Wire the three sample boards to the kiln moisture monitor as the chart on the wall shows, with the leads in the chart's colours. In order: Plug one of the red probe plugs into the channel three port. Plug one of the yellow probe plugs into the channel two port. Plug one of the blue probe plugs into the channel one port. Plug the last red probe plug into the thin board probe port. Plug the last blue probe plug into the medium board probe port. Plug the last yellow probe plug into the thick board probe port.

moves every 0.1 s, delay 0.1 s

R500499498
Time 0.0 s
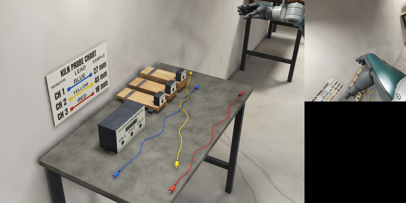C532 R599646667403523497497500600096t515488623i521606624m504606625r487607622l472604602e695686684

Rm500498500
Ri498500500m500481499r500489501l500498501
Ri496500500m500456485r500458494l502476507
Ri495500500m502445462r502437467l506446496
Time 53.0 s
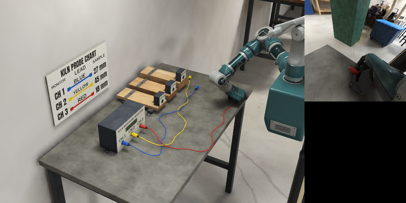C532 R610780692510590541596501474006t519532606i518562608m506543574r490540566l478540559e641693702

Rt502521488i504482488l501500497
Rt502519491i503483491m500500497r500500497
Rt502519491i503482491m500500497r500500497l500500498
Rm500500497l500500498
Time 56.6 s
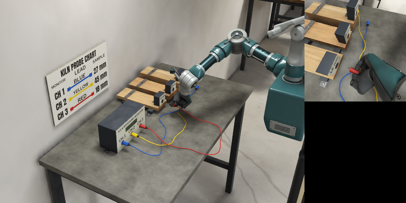C532 R521767657443582492550543575003t518535606i518560607m507545563r490543556l478542551e599688680

hold
hold
R495499502501497500500
R490499505501494501500
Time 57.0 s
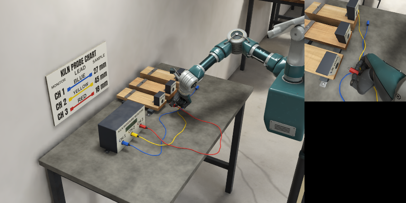C532 R521767657443582491550543575003t518535606i518560608m507545563r490543556l478542551e599688680

R488499507501494502500
R489499507501494502500
R490499505
R491499504t501507497i501495498l501500500
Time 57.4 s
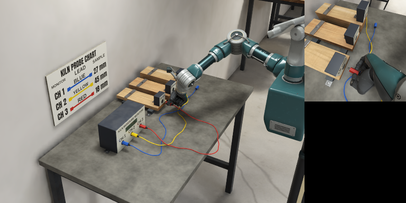C532 R515767660442581487542543580003t518535606i518560608m507545563r490543556l478542551e599688681

R492499502t502510495i502491496m500500501r500500501
R494499502t502511494i502490495
R496499501t502511494
R495499501m500500499r500500499
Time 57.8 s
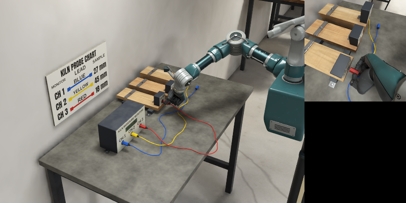C532 R512767662442581487542543580002t518535606i519559607m506545563r490543556l478542551e598689680

R494499501t502513493i502488494
R493499501t503516491i503486492
R492498501t503517490i503484491
R491497501t504519488i504482489
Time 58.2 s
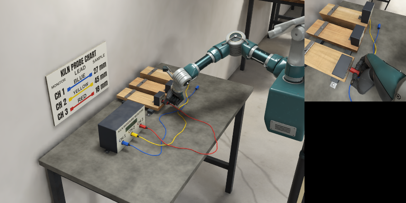C532 R511767662443581487542543580001t518536605i518559607m507545562r490543556l478542551e597690679

R489497502t504521487i504480487
R489497501t504521487i504479486
R488496501501499501500t504521487
R486496502i505478486
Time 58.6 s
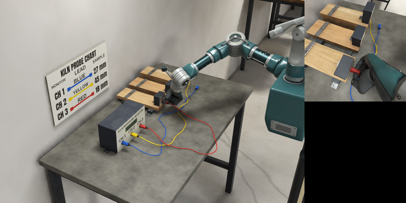C532 R510767663443581488543542580000t517538604i518560607m507545562r490543556l478542551e596691678

hold
hold
R489496501t506518490
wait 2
R495497499
R500498498
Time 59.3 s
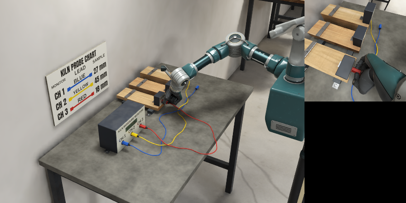C532 R509767663443581488543542580000t514539603i518562607m507545562r490543556l478542551e596691678

R502498498
R503499497
hold
R502498497
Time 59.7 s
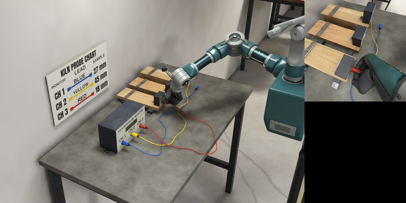C532 R510767663442581488542543580000t516539603i518561608m507545562r490543556l478542551e597690679

Rt504519488
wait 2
Rt502511495i502488494
Rt500500499i500499500
Rt500499500i500501500
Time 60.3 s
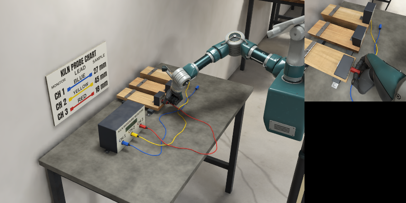C532 R510767663442581487542542580000t516538604i518561608m507545562r490543556l478542551e597690679

Rt500498500
Rt500498500i500501499
Rt500497501i500501499
Rt500494502i499503499m500499504r500499504l500499503
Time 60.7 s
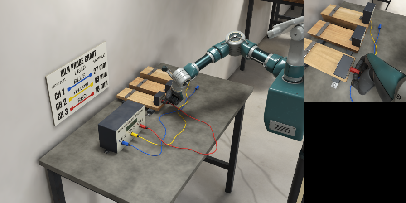C532 R510767662442581487542542580004t516536604i518563609m507545562r490543556l478542551e598690679

Rt501494502i500503499m500498507
R500500499m500499508r500498507l501498506
Rt501497500m500500506l500499503
R503496499t500496500i499502500m500500505r500501503l500500503
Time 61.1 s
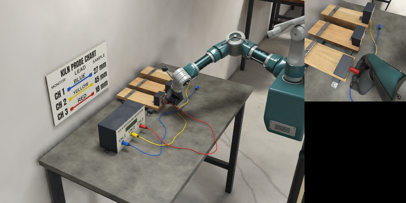C532 R510767662442581487542542580011t517530606i517567607m507543569r490541560l478540554e597690679

R509490499t500497500r500500502l500500502
R516485497i500501500r500500502
R522484492r500499502
R529484493500503500500l500500501
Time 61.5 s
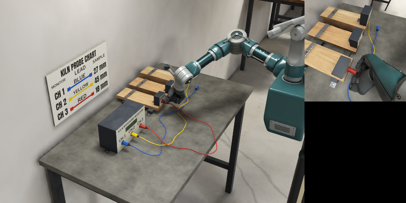C532 R514763662442581487542542580015t517526606i517568608m507543574r490541565l478540558e600687681

R536485499501508500500e518485510
R538489512503515501500e519486510
R534495528504521501500l501499501
R529499539504524501500t500497500i500503500
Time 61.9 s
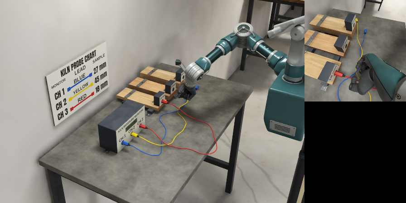C532 R528757663440580496550542576015t517526606i517568607m507543574r490540566l478540559e608681686

R527501543505526500500
R527501542506526497500
R526502542506525494500
R525504542504524490500
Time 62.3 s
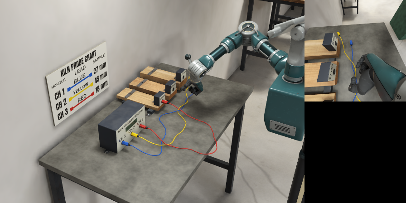C532 R540757682444580523575537555019t517523606i517571608m507543574r490540566l479539560e614681690

R524506543503523485500
R523509541501521482500
R520514538499520482500
R517518531498517485500
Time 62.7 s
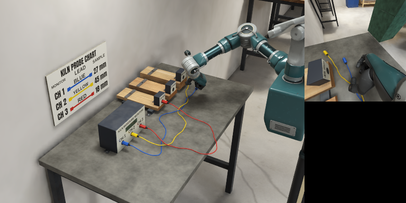C532 R551760702472587541595518527019t517523606i517571608m507543574r490540566l479539560e613685690

R513518523499512490500
R508512513499507494500
R504505505500503497500
Re495500497
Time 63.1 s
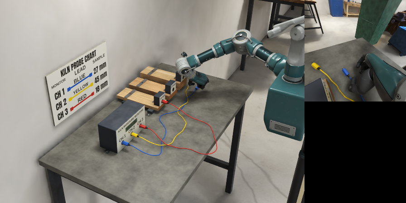C532 R558767712494590542600502509019t517523606i517571608m507543574r490540566l479539560e608692689

hold
hold
hold
R500505505
